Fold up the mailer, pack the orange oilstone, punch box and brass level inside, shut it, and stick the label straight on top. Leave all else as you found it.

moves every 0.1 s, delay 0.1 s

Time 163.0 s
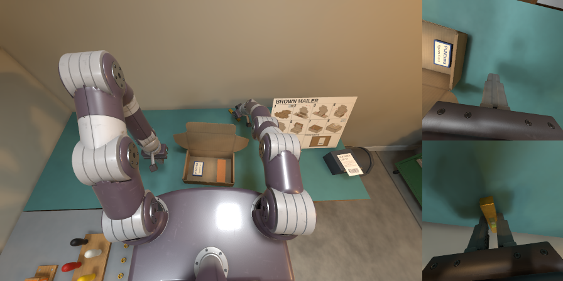C559 R540714427477586546416506446019e551626341 L442680331500600500400500497000e444553322 E498560

R504479476498503503500
R506477465496504504500
R507477459496505504500
R507477459495505505500
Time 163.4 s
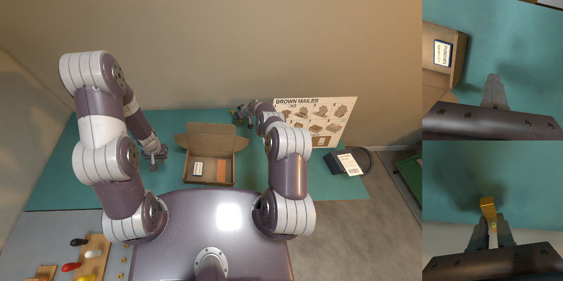C559 R542706417476586545413502450019e552613337 L442680331500600500400500497000e444554322 E498560

R508478459495505505500
R510477460495505505500
R513476458495506504500
R516475456494506503500
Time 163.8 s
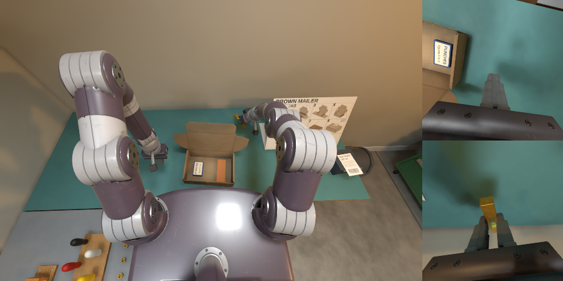C559 R545697401474587542410493458019e555598326 L442680331500600500400500497000e444554322 E498560

R518475455494506503500
R520475455493505503500
R521475456493505502500e510465478
R520477459494505502500e508468480
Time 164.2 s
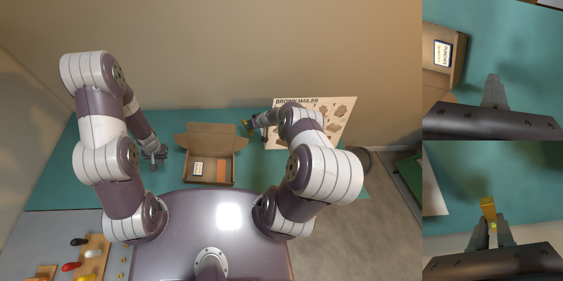C559 R552688385473588538407487466019e558584314 L442680331500600500400500497000e444554322 E498560

R512485474496504501500
R504495489
hold
R500499500
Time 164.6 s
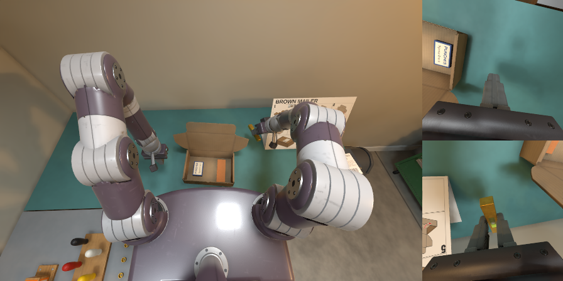C559 R558681372474590534405483473019e560576309 L442680332500600500400500497000e444554323 E498560

hold
hold
R500498498
hold
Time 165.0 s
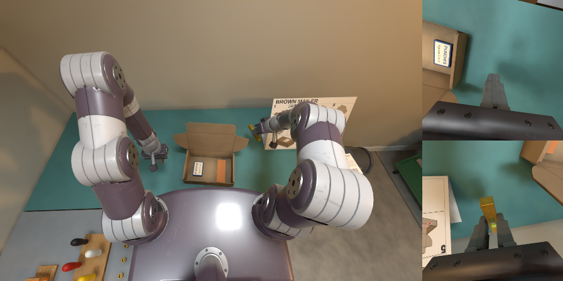C559 R558681371474590534405483473019e560575308 L442680331500600500400500497000e444554322 E498560

hold
B499500500
B492500499
B478500497
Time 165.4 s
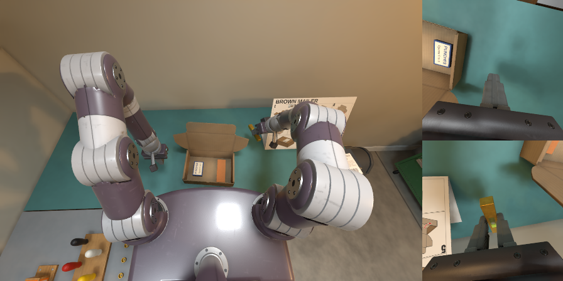C559 R558681371474591533405483473019e560575308 L442680331500600500400500497000e444554322 E498560

B463501494
B451501493
B444501492
B443501492
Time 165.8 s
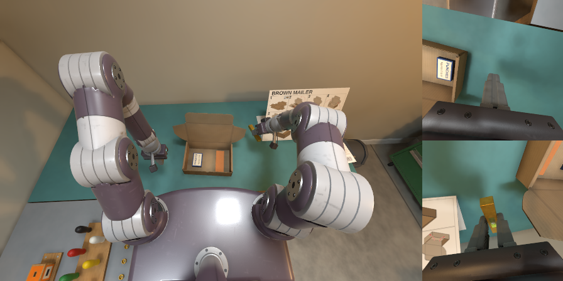C559 R558681370474590534405483473019e560575310 L442680330500600500400500497000e444554324 E498560

B448501492
B459501494
B472501496
B487500498
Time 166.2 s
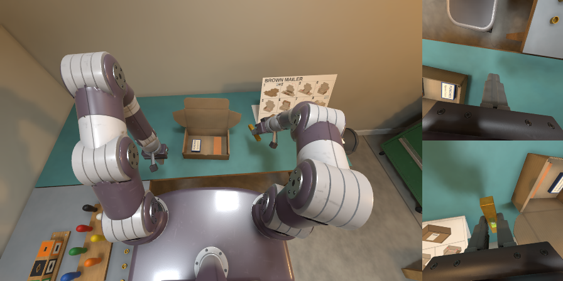C558 R558680372474590534405483473019e560575312 L442680332500600501400500497000e444554326 E498560

hold
hold
hold
hold
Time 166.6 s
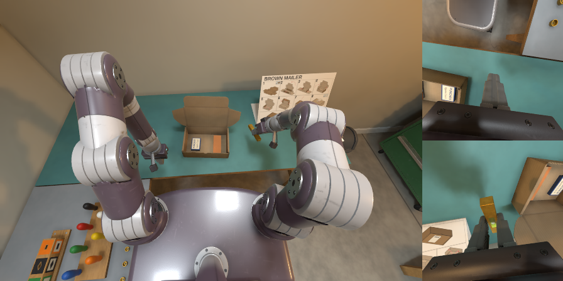C559 R558681371474591533405483473019e560575308 L442680331500600500400500497000e444554322 E498560

hold
hold
hold
hold
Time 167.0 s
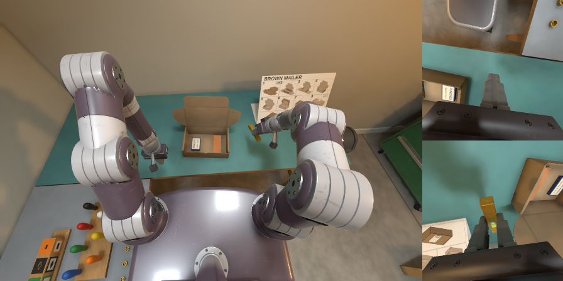C559 R558681372474590534405483473019e560575309 L442680332500600500400500497000e444554323 E498560

hold
R477503499503505498500e486496499
R454507498505511496500e471495497
R444508496505513495500e464499494
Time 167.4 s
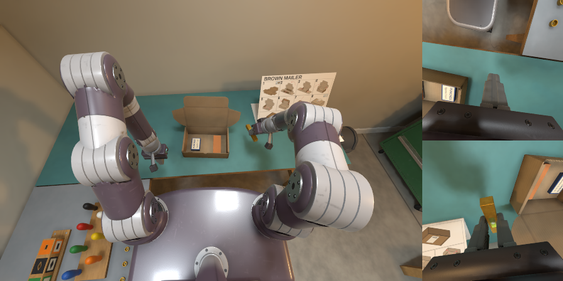C559 R555682371476590536404484475019e557575308 L442680331500600500400500497000e444554322 E498560

R443508496505513496500e464506491
R445507496505512496500
R446506496503510496500
R446503497503507498500e466505503
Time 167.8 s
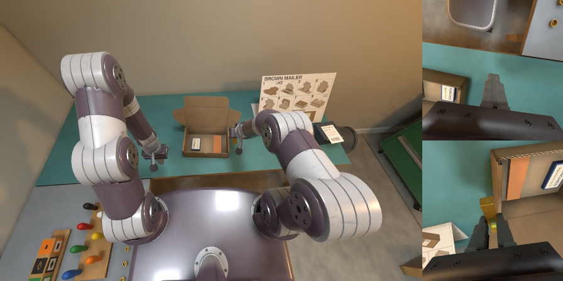C559 R530686370493589546400495495019e543576305 L442680331500600500400500497000e444554322 E498560

R446502499503504498500
R446500500503502499500
R448501501502502499500
R455510502502502499500
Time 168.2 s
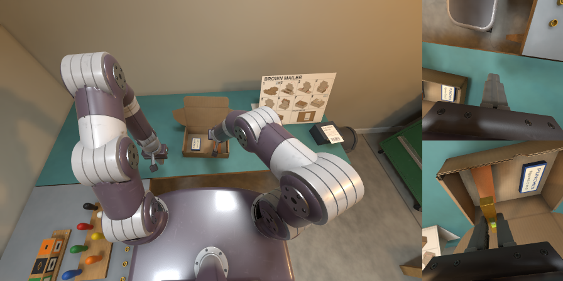C559 R507687370500587550400499502019e528578308 L442681331500600500400500497000e444554322 E498560

R466522503502501499500
R481532504
R494538504
R500538503
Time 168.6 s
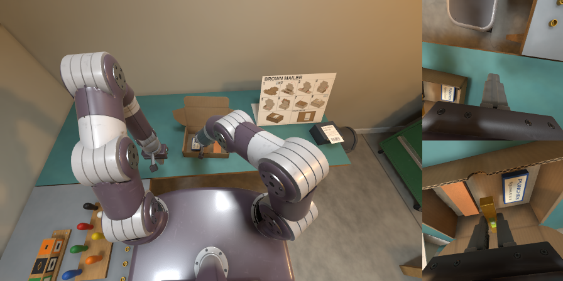C559 R496698372502586551400501503019e516587312 L442680331500600500400500497000e445554322 E498560

R501535502
R501527500
R501519499501500500512
R501509499
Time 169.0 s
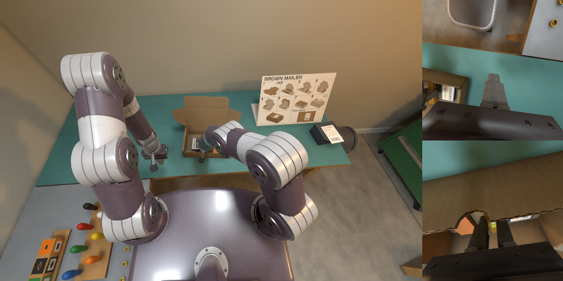C559 R495712373502586551400500503020e515601314 L442680331500600500400500497000e444554322 E498560

R501503499500500500500
hold
hold
hold
hold
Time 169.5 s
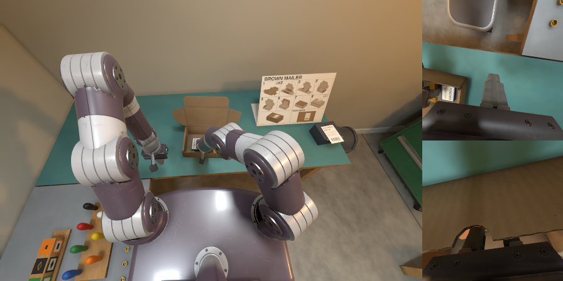C559 R496714373502586552400500503031e514604315 L442680331500600500400500497000e444554322 E498560

hold
R501499500
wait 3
R501476499
R502453499500500500495
R509447498
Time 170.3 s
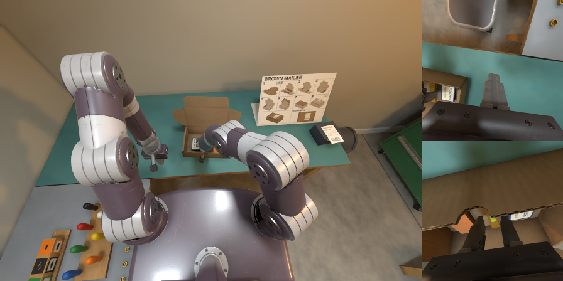C559 R496707373502586552400500503031e515600314 L442681331500600500400500497000e444554322 E498560

R520455498
R537473498
R551491498499500500500
R558500497
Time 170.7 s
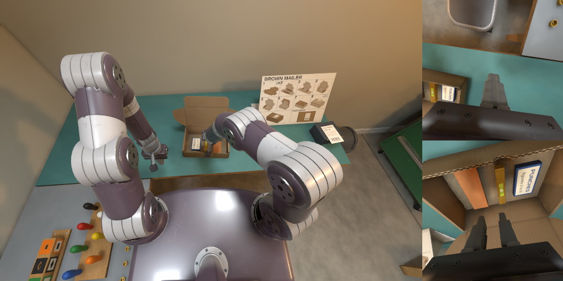C559 R506692373501586551400500503026e522583312 L442680331500600500400500497000e444554323 E498560

R556504497499501499500
R538518497e518513502
R519532498499501499491e506526509
R507540499e500533511
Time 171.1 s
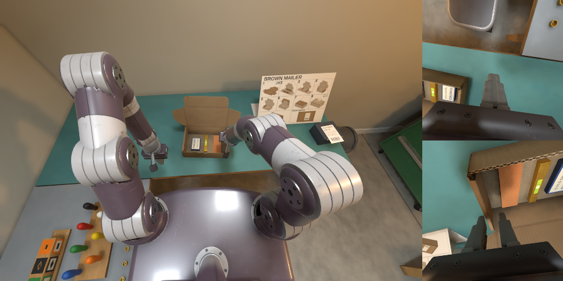C559 R524697373501586550400500503024e534585310 L442680332500600500400500497000e444554323 E498560

R503539499e497533512
R500500500
hold
hold
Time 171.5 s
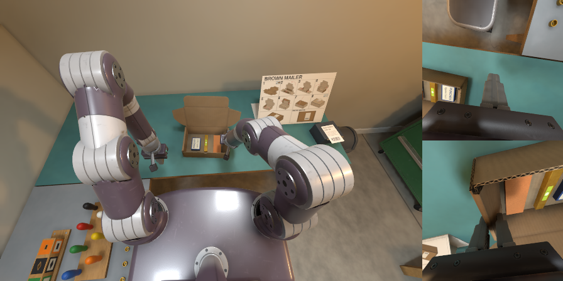C559 R525702373502587550400500504018e534590311 L442680331500600500400500497000e444554323 E498560

hold
hold
R497499498500500500523
R495500497
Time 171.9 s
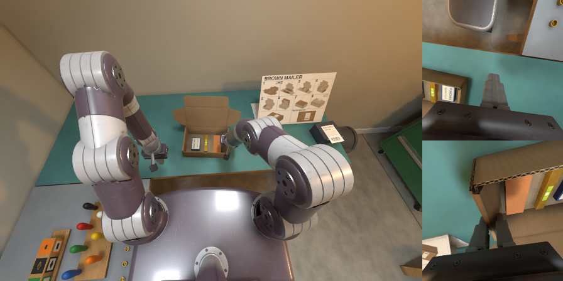C559 R525702373502587550400500504018e534590312 L442680331500600500400500497000e444554323 E498560

R496514497e495511506
R499527499500500500487e495522511
R502521500e498518508
R505507500501500500475e501506503
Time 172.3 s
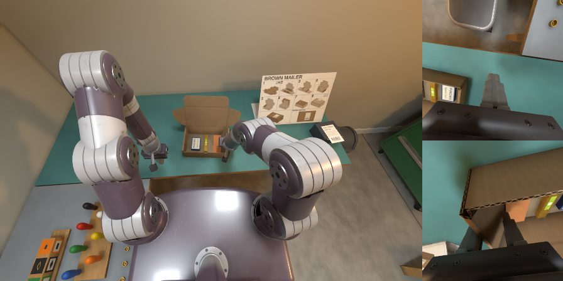C559 R524709372502587550400500504029e532594314 L442680332500600500400500497000e444553322 E498560

R506500499
R506500498500500499491
R504500498500501498492
R503500499500501498493
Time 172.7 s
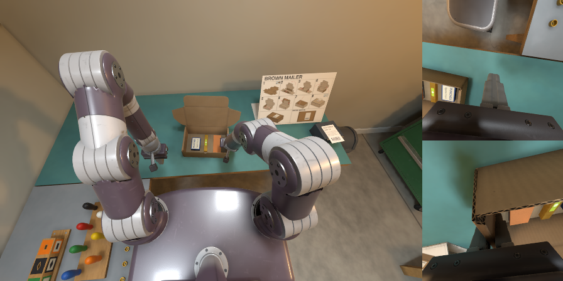C559 R525709372501586550400500504015e533596314 L442680331500600500400500497000e444553322 E498560

R503500499500501498493
R502500499500500499493
R502500499
hold
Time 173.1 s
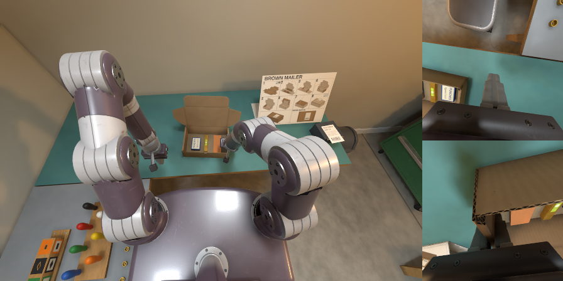C559 R526709372503586550400501504013e533595315 L442680331500600500400500497000e444553322 E498560

hold
hold
R501500499500502497510
R502501499500504495504
R503503499500504495500
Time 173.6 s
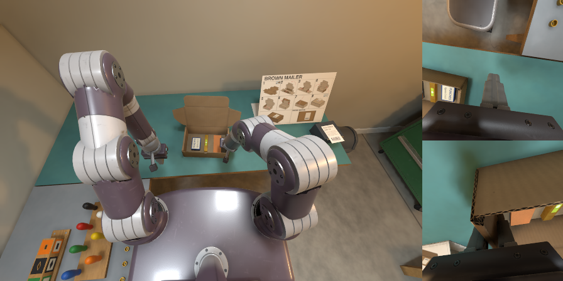C559 R526709372506586550400504505023e532595316 L442680331500600500400500497000e444553323 E498560

R503505499499503496500
R503507499500502497500
R503509499500502497496
R503511499
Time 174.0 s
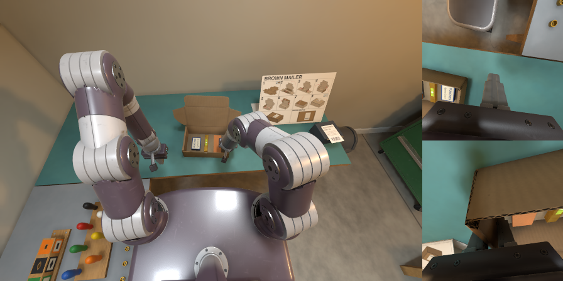C559 R527710373511586550401508508020e529595320 L442680332500600500400500497000e444554323 E498560

R503513499
R503513499
R502510499
R502511499
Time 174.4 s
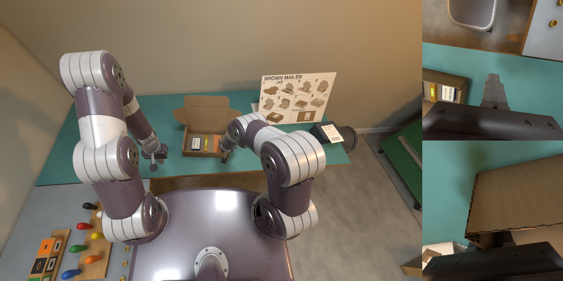C559 R527712372512586549401508509018e529597321 L442680332500600500400500497000e444554323 E498560

R503513499
R503514499
R503515500
hold
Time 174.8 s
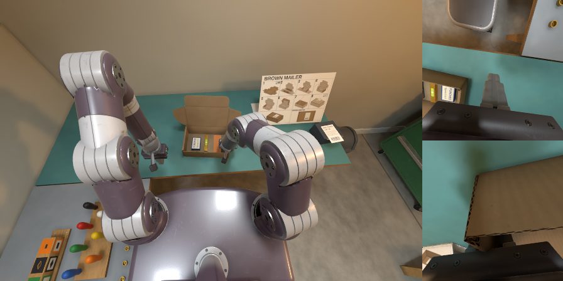C559 R527713373511587548401508509018e529597322 L442680332500600500400500497000e444554324 E498560

hold
hold
hold
hold
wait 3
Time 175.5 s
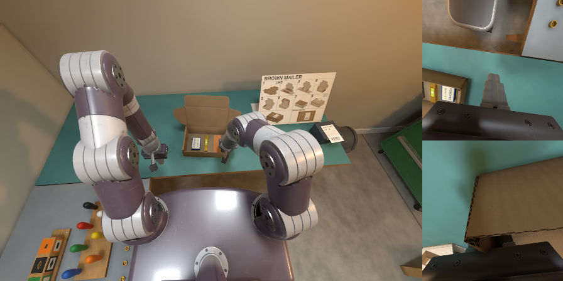C559 R527713373511587548401508509018e529597323 L442680332500600500400500497000e444554324 E498560

hold
R503508501502502496500
R504502501502503494500
R503499501503504493500
R503497501504505493500
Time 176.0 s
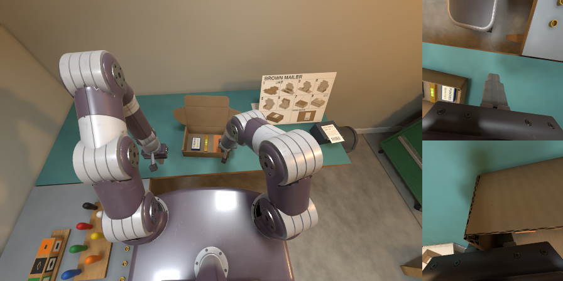C559 R528712371515587547401511509019e528596322 L442680331500600500400500497000e444554323 E498560

R502497501
hold
R502501500502501498500
R502504500
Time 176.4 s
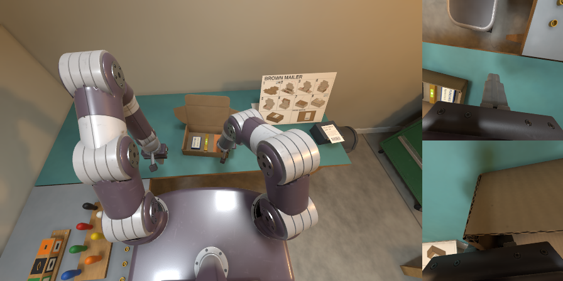C559 R528712371518586547402514512019e526596322 L442680331500600500400500497000e444553322 E498560

R502507500502500499500
R502509500
R502512500502500500500
R502515499502499500500
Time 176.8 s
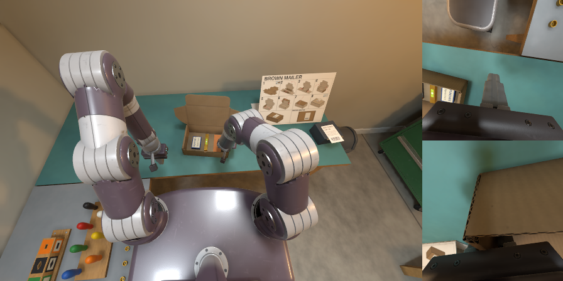C559 R528713373517586547402513512019e526597324 L442680332500600500400500497000e444554324 E498560

R502515499
hold
R502514500503499499497
hold
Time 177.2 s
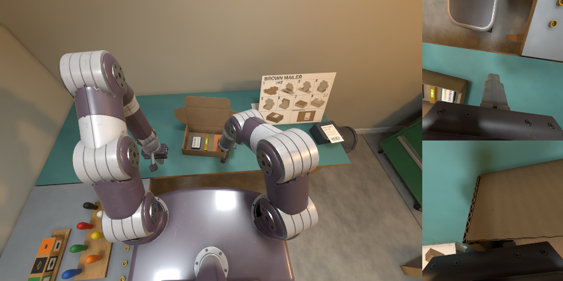C559 R528713373516587547401512512019e527597324 L442680332500600500400500497000e444554324 E498560

hold
hold
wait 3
R501508500503499502500
R499503500504498505500
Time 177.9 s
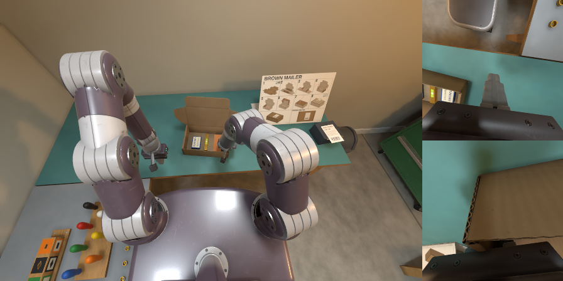C559 R528713373516587546401512512019e527597324 L442680332500600500400500497000e444554324 E498560

R498498501504497506500
R498494500504497506482e510500488
R499495500504498504500e507500492
hold
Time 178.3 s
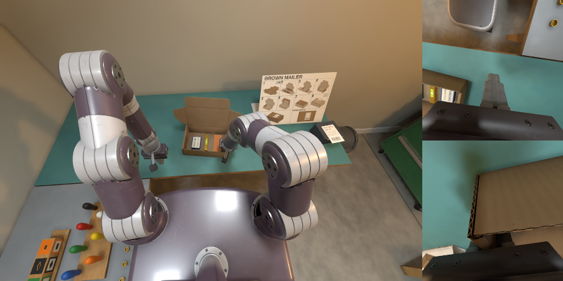C559 R527712372508588548401504509015e530596320 L442680331500600500400500497000e444553322 E498560

hold
R500498500501499500500
R500498505501496500500
R500498509501492500500
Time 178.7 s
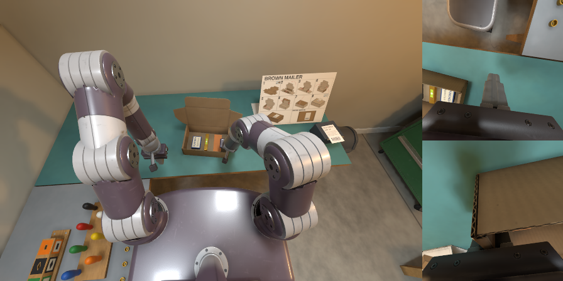C559 R527712372506587549400502509013e531596319 L442680331500600500400500497000e444553322 E498560

R500498511502490500500
R501498510502491500500 L501499502501501499540
R501497507 L505495520505507496540
R501498502501498499515 L509491539509513493540
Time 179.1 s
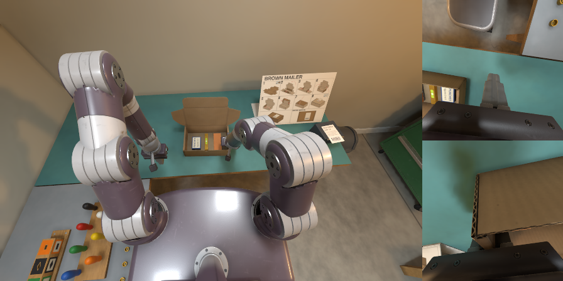C559 R526712376500587549400501497013e534598318 L442680331500600500400500497000e444553321 E498560

L511488550511517491526
R500499499501500500500 L512486556512519490500
R500488499 L511484558514519490500
R501469499500500501537 L510482559515518491500
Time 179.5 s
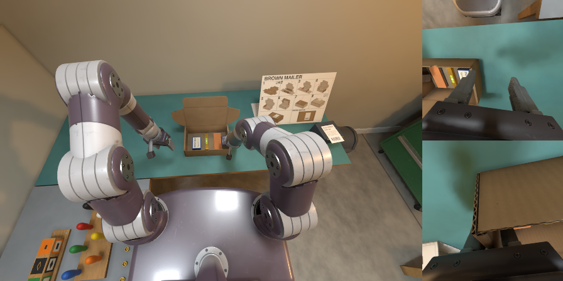C559 R526711377499587550400502494028e535598319 L446676349512599511402509517065e444555317 E498560

R501456499 L509479558516518493500
R502454499500499501500 L508477555517518494500
R507462501499497502500 L506478550516517494500
R516476504497494502500 L504481542515515495500
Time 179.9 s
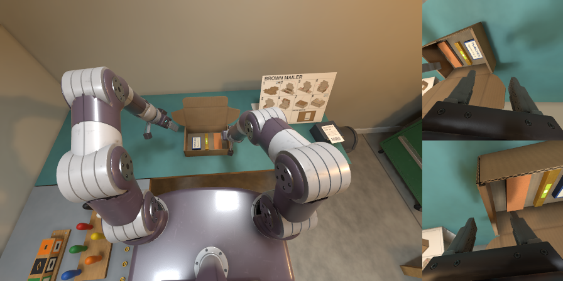C559 R527696377497586550400501494065e536584315 L450667376530591528414513549065e442560319 E498560

R520485505496492503500e521502484 L504483537514513496500e496506504
R522484507497490505500e521499494 L504487528511510497500e495507510
R525480510497487506500e523491507 L502493514506506499500e497504506
R525475514497483505500e524489513
